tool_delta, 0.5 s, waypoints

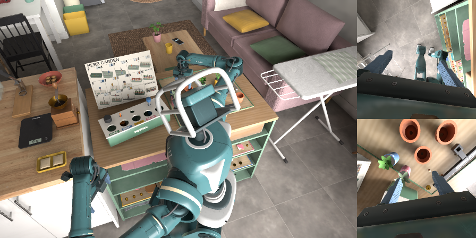R 13 1009 1178, 1 100 -1, 95 -1 -31, 72. L -310 879 405, 0 100 0, 31 0 95, 110. Base. Camera 1174, -1 75 67, 100 2 0

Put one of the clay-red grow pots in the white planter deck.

R529526578500500500500 L500500500 B500500500
